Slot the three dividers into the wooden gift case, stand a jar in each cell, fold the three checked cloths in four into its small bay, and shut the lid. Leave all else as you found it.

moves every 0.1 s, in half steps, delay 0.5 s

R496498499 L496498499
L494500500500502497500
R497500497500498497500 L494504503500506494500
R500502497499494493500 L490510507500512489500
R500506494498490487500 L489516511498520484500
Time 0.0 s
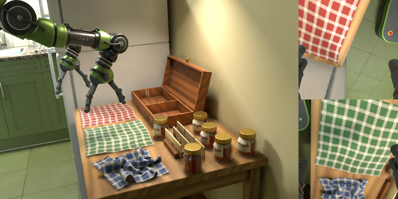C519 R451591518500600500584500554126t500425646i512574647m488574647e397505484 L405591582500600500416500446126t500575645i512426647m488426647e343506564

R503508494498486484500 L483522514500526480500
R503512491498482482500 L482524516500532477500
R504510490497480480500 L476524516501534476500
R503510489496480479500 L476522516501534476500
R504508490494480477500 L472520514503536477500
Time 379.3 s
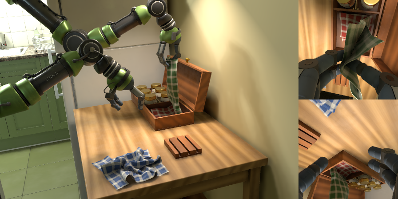C519 R476585493516590540407500537064t500459645i512539646m488540647e380559434 L514565556486599492595516528000t500505641i512494644m488494644e424535551

L484510496500500497500
hold
hold
L497500500
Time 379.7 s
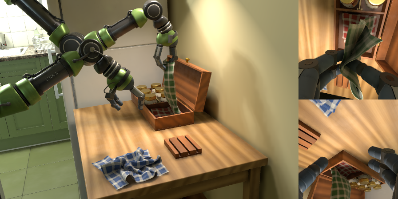C519 R476585493516590540407500537064t500459645i512539646m488540647e380559434 L511568555486599493595515528000t500505641i512494644m488494644e421538550

hold
hold
hold
L494504500
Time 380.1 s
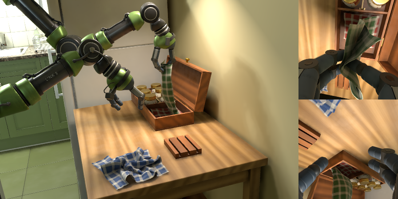C519 R476585493516590540407500537064t500459645i512539646m488540647e380559434 L509570554487599493595514528000t500505641i512494644m488494644e418541550

L490510499501500499500
L484518496
L482522493501500496500
L479526493501500496500
L479528493500500494500
L480528495501500496500
L480530495501500496500
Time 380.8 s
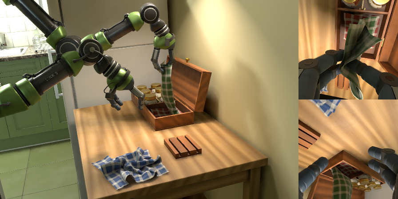C519 R476585493516590540407500537064t500459645i512539646m488540647e380559434 L509570554488599493595514528000t500505641i512494644m488494644e417541550

L482530493501500496500
L483530495501500496500
L483530495501500496500
L484530496
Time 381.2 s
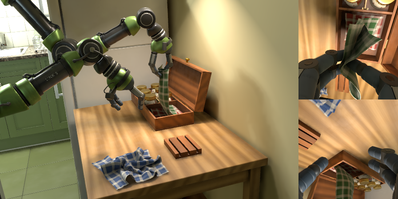C519 R476585493516590540407500537064t500459645i512539646m488540647e380559434 L506575553490599493595512528000t500505641i512494644m488494644e413545549

L484532496500500497500
L486532495500500497500
L486534495500500497500
L486532495501500496500
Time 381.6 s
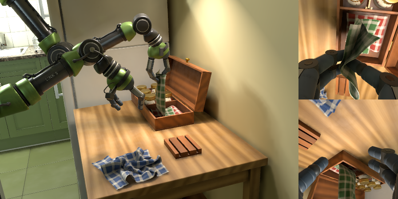C519 R476585493516590540407500537064t500459645i512539646m488540647e380559434 L503580552492600494596509528000t500505641i512494644m488494644e408547549

L487526496
L489522497
L493512499
hold
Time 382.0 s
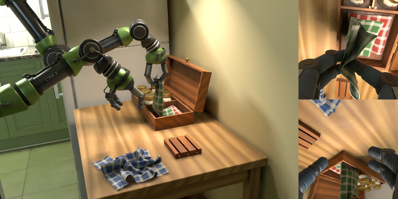C519 R476585493516590540407500537064t500459645i512539646m488540647e380559434 L501585551494600494596507528000t500505641i512494644m488494644e404550548

hold
hold
L504502501
L510504501500500503500
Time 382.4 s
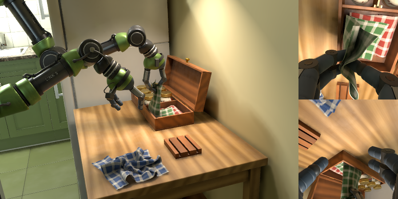C519 R476585493516590540407500537064t500459645i512539646m488540647e380559434 L499590551496600495596506528000t500505641i512494644m488494644e400551548

L518508504500500506500
L524510507500500508500
L527512507500500508500
L530514507500500508500
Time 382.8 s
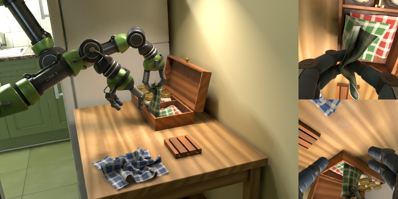C519 R476585493516590540407500537064t500459645i512539646m488540647e380559434 L499591551496600495596506528000t500505641i512494644m488494644e400552548

L528516505499500507500
L526516505499500507500
L521520504499500507500
L521520504500500508500
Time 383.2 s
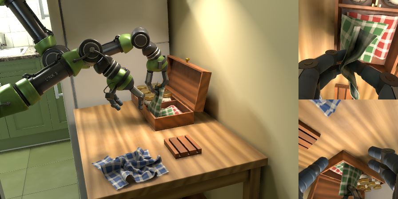C519 R476585493516590540407500537064t500459645i512539646m488540647e380559434 L502593551492600495596509528000t500505641i512494644m488494644e403550548

L521522504500500508500
L521522504500500508500
L521522504499500507500
L520524505499500507500
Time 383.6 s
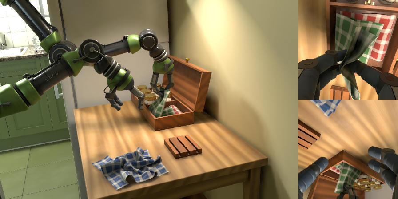C519 R476585493516590540407500537064t500459645i512539646m488540647e380559434 L507595552488599495595513528000t500505641i512494644m488494644e410546549

L516524504t500480488
L511526503499500504500
L509526503
L509526503500500503500
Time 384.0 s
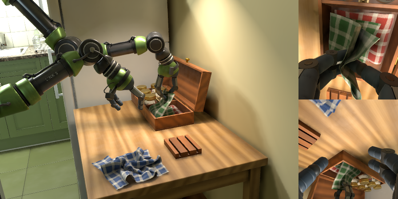C519 R476585493516590540407500537064t500459645i512539646m488540647e380559434 L510599553482598494594519528000t500505641i512494644m488494644e416542549

L509526503500500503500
L509526503
L507524501499500501500
L504518501499500501500
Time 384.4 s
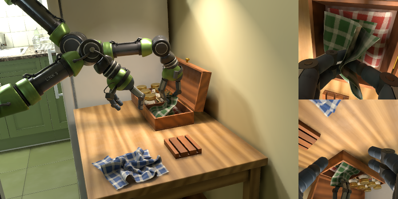C519 R476585493516590540407500537064t500459645i512539646m488540647e380559434 L513604553479598494594522528000t500505641i512494644m488494644e422538549

L501512501
hold
L497500500
hold
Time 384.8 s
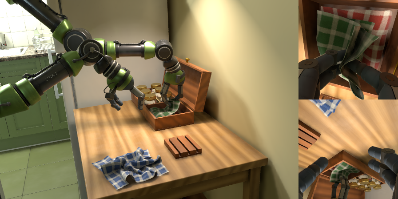C519 R476585493516590540407500537064t500459645i512539646m488540647e380559434 L515608554477597494593524528000t500505641i512494644m488494644e426534550

hold
hold
Lt500483490i500514493m500515493
Lt500494497i500505498m500505498
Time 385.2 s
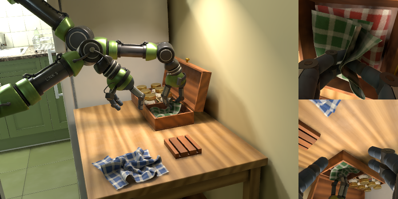C519 R476585493516590540407500537064t500459645i512539646m488540647e380559434 L516611554477597493593524527000t500505641i512494644m488494644e428532550

Lt500507503i500494502m500494502
Lt500512504i500490503m500490503
Lt500514504i500489502m500489502
Lt500508502i500493501m500493501
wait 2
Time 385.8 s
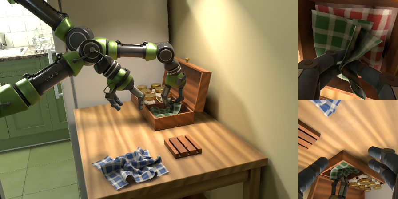C519 R476585493516590540407500537064t500459645i512539646m488540647e380559434 L516610554477597493593524527000t500505641i512494644m488494644e428532550

Lt500505500i500495500m500495500
hold
L500496500t500505500i500495500m500495500
L500494500
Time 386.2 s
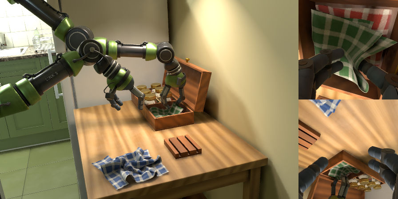C519 R476585493516590540407500537064t500459645i512539646m488540647e380559434 L516610554477597493593524527016t500517645i512484646m488484646e428532550

L500492500
L499492501501500499500
L501490501501500496500
L504486501501500493500
L509480503503500489500
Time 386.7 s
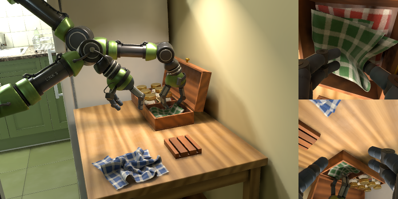C519 R476585493516590540407500537064t500459645i512539646m488540647e380559434 L516610554477597493593524527026t500522645i512479646m488479646e428532550

L510478504503500489500
L510478504504500487500
L511476506505500486500
L513474504505500483500
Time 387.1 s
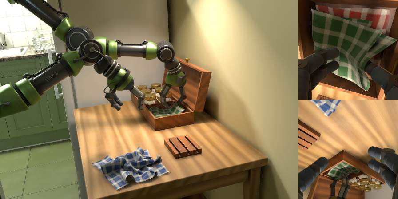C519 R476585493516590540407500537064t500459645i512539646m488540647e380559434 L516609554477597493593524528029t500523645i512478646m488478646e428532550

L513474504505500483500
L513472504504500482500t500501500i500499500m500499500
L510468504505500483500
L501464501505500483500t500502500i500497500m500497500
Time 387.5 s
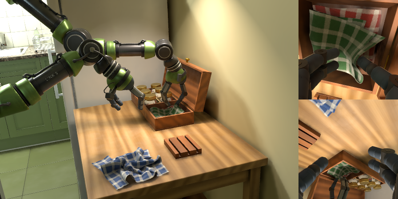C519 R476585493516590540407500537064t500459645i512539646m488540647e380559434 L518606555483598495594518528029t500524645i512478646m488478646e425535550

L493454499505500483500i500498500m500498500
L479454493503500486500t500503500i500496500m500496500
L464454488501498487500
L447462479498496490500t500504500i500496500m500496500
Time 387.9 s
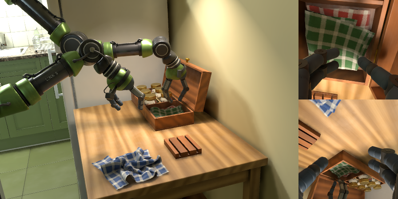C519 R476585493516590540407500537064t500459645i512539646m488540647e380559434 L521602555493600498596508528029t500524645i512478646m488478647e422538549

L435470472497496492500
L426474470494494494500t500504500i500496500m500496500
L422476468494494494500
L422476468496494496500t500504500i500496500m500496500
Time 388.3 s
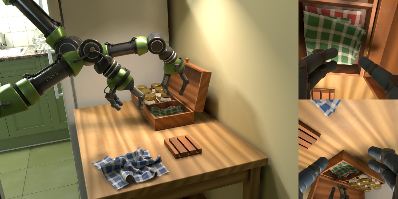C519 R476585493516590540407500537064t500459645i512539646m488540647e380559434 L521596555502600501596498528034t500526646i512475647m488475647e416542549

L420478467496494496500
L422478468496494496500t500504500i500496500m500496500
L420478467493494496500
L429480470493494496500i500498500m500498500
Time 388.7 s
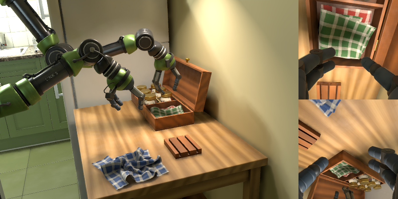C519 R476585493516590540407500537064t500459645i512539646m488540647e380559434 L512590552508600499595493530042t500530646i512471647m488471647e405549547

L440482475
L459488482497496497500
hold
hold
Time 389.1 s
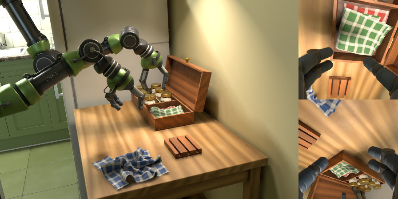C519 R476585493516590540407500537064t500459645i512539646m488540647e380559434 L499587546511599497594491534049t500534646i512467647m488467647e393554546

hold
hold
R496500496499500499500t500502500i500498500m500498499 L493502493499502501500t500499500i500501500m500501500
R493502490497500497500t500509500i500494500m500493499 L488506483496504504500
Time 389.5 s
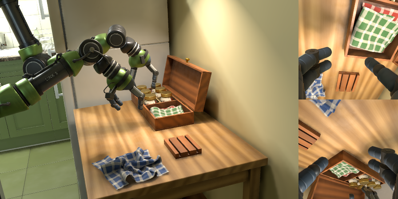C519 R476585493516590540407500537064t500459645i512539646m488540647e380559434 L489584542513599494592490537053t500535646i512466647m488466647e384557546

R487508479496502496500t500503500i500498500m500498499 L480512466493508507500t500495499i500504499m500504499
R483512469494504494500t500512498i500491499m500491499 L474518452489510509500t500498500i500502500m500502500
R477516458493504493500t500501500i500499500m500500501 L470524440487512510500t500493499i500505500m500505500
R474520449491504492500t500501501i500498501m500498501 L465528433486514511500t500500501i500501500m500501500
R472522445490504490500i500500501 L465528430485514513500
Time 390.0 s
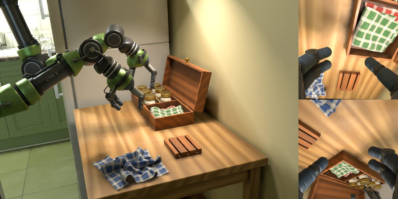C519 R476585493516590540407500537063t500459645i512539646m488539647e380559434 L488584541514599494592490537053t500535646i512466647m488466647e383557546

R471522444490506490500i500500501 L465528430485514513500t500502500
R470522445489506489500t500505499i500496499m500496499 L472530431487514513500
R471522447489506489500t500503500i500496500m500496500 L481532434490514513500t500499499
R471524449489506489500t500509498i500492499m500493499 L491534435494512511500t500499500i500501500m500501500
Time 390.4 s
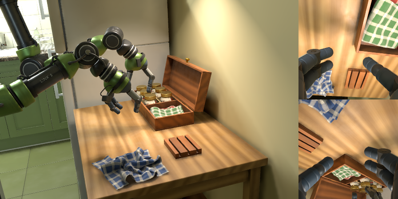C519 R474587489519591537408503538047t500468644i512533646m488533646e376558431 L485587534509599489594496533046t500532645i512469646m488469646e381558545

R474524452490506490500t500503500i500497500m500497500 L498534436497510511500t500500501i500499500m500499500
R474528458490504490500t500505499i500496499m500496499 L502534438499508510500t500496500i500503500m500503500
R476530468489504489500t500511497i500491498m500491498 L505534438499508510500t500499500i500502500m500502500
R477534478489504489500t500502500i500498500m500498500 L505534438499508510500t500495499i500504500m500504500
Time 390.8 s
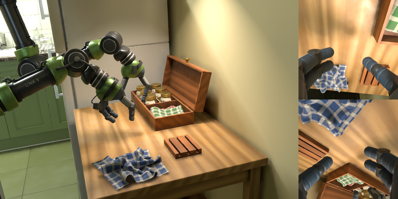C519 R470591480524592531409510541049t500467646i512533647m488533647e367555426 L479591523500598480597505526045t500532645i512469646m488469646e380558544

R479536488487506487500t500508498i500493499m500493499 L505536438499510510500t500500501i500499500m500499500
R479538490486506489500t500498502i500501501m500501501 L504536439499510510500t500501500i500500501m500500501
R480538495486504489500t500507499i500494499m500495499 L504536439499510510500t500501500
R480540495487504490500t500497502i500500501m500500501 L505534441499508510500i500501500m500501500
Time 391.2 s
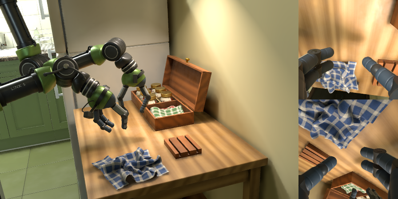C519 R466595472531592525411518542037t500473645i512527646m488527646e359551422 L478597512492597479597512519044t500531646i512469646m488470646e383557542

R480540495489504489500t500505499i500496499m500496499 L504534439499508510500
R480536495490504490500t500496501i500502501m500501501 L505534441500508508500
R482530496490504490500t500497501m500501501 L504532445500508508500
R486522497i500502501 L502526458501508507500
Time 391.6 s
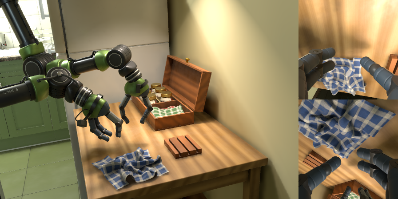C519 R463601468537591517414527543024t500480643i512521645m488521645e357549416 L479603502485597479597518514040t500529646i512471646m488471646e389555539

R490516499494502494500 L502516469500506506500
L500508483
hold
hold
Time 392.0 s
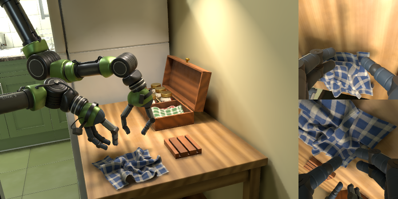C519 R460607467543590510417535543021t500482644i512519645m488520645e361548410 L480609492479595479597524509040t500529645i512472646m488472646e395553534

hold
hold
hold
hold
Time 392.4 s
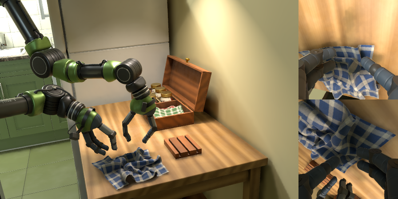C519 R458611466546589506419539543026t500478645i512521646m488521646e363548407 L481613486474595481596527506040t500529645i512472646m488472646e399550531

hold
L499500504
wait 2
L499498501
hold
R497500500 L497498500
R496504501 L497502500
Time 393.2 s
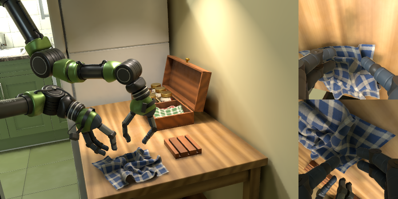C519 R458611467546589506419539543026t500478645i512521646m488521646e363548407 L481613485474595481596527506040t500529645i512472646m488472646e399550531

R492510503 L497506500
R486518506 L499514501
R482526507 L499522501
R480532506 L499526501
R480532506 L500528500
R483530506 L500524500
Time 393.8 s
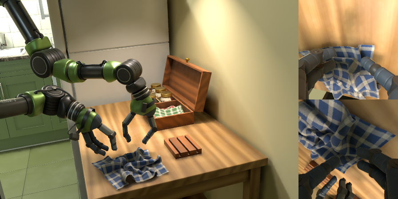C519 R458611466546589506419539543026t500478645i512521646m488521646e364548407 L481614486474595481596527506040t500529645i512472646m488472646e399550531

R487524504 L500520500
R492522503 L499518501
R496518501 L499514501
R497514500 L496512501
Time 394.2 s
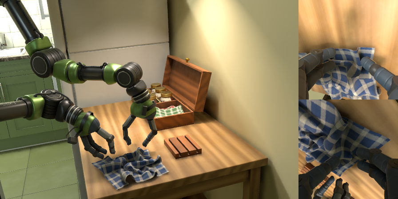C519 R456615467546589506419539543026t500478645i512521646m488521646e366548406 L481617486474595481596528506040t500529645i512472646m488472646e400550531

R499510501 L496508501
L496506501
R499504501 Lt500502501
hold
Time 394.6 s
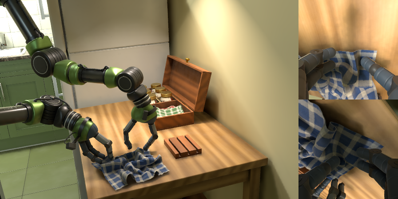C519 R454619468546588506419539543026t500478645i512521646m488521646e368548405 L481620485474595481596527506040t500529645i512472646m488472646e401549530

Ri500503501
Ri500504502 Lt500503501
hold
R497502506i500505502 L494504506499498501500t500504501
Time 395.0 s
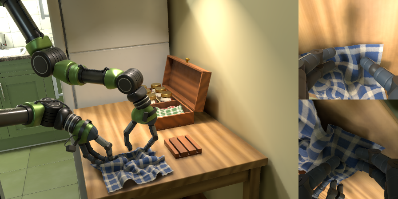C519 R454621468546589506419539543025t500478645i512519646m488521646e368549405 L481621485475595481596527506038t500528645i512472646m488472646e401549530

R490502516500498500500 L493502513
R486502526500494500500i500506502 L493502518499496501500t500504501
R481502534501492499500i500507503 L492502526499496501500t500504501
R479502538501492499500i500508503 L493504530499496501500t500504501
R476502541503492500500i500509503 L492504534499496501500
R475502546503490500500i500510503 L491504535499494501500t500504501
R474502547503490500500 L489504537497494500500
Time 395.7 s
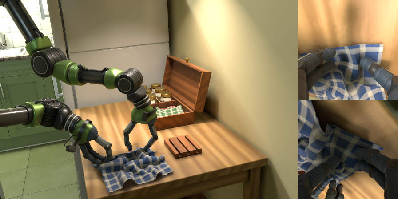C519 R453621468546589506419539543025t500478645i512518646m488521646e369549405 L481621486475595480596527506039t500528645i512472646m488472646e400550530

R475502548503488500500i500511503 L491504538497494500500
R475502551503488500500i500512503 L489504540496494501500
R475502551504488499500 L489504543497492503500t500503501
R475502554504486499500i500513503 L488506544497492503500
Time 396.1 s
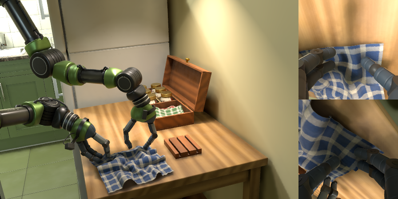C519 R451621474546588509417540539025t500478645i512518646m488521646e374550404 L481621489476595479596527508040t500529645i512472646m488472646e398551533

R475504554504486499500i500513503 L486506545499492501500
R475504554503486500500i500513503 L485506547497492500500
R475504554503486500500i500513503 L484506548497492500500
R477504555503486500500i500514503 L484506548496492501500
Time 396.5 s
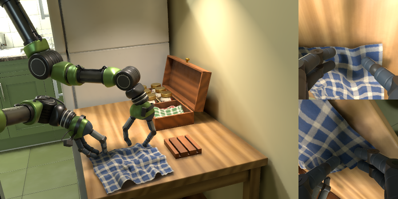C519 R447621482545588513415539535025t500478645i512518646m488521646e380551404 L480621495477594476596526510040t500530646i512472646m488472646e395553535

R478504554504484499500 L484506551497492503500
R479504555506484500500 L482506550497492503500t500502501
R481504554506484500500i500514503 L481506551497490500500
R482504553504484501500i500514503 L481506551497490500500
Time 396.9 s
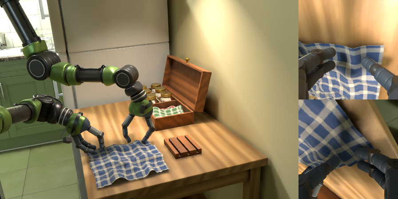C519 R443621490545587518413539529025t500478645i512519646m488521646e385552406 L479621501478594474596526514040t500530646i512472646m488472646e392554539

R482504553503484500500i500514503 L481506551497490500500
R484504551504484499500i500514503 L481506551496492501500t500503500
R484506551504484499500i500514503 L481506551496492501500
R484506551506484500500 L479506550496492501500
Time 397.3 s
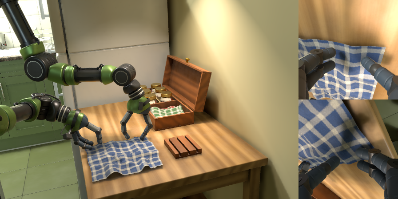C519 R440621499544587523411539522026t500478645i512520646m488521646e389553409 L477621509480593471595526518040t500529646i512472646m488472646e388556542

R484506551504484501500 L481506548499490501500
R484506548504484501500 L481506548499490501500
R485506547506484500500 L481506548497490500500
R485506547506484500500 L481506548496492501500
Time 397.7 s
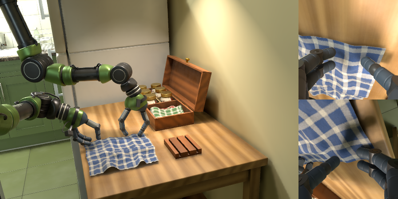C519 R437621507541587529409538515026t500478645i512521646m488521646e390555412 L475621516482593468594525522040t500529646i512472646m488472646e383557544

R485506547504486499500i500514503 L482506547496492501500
R485506547503486500500 L482506544497492503500
R486506545503486500500 L482506544499492501500
R488506544504486501500 L482506541499492501500
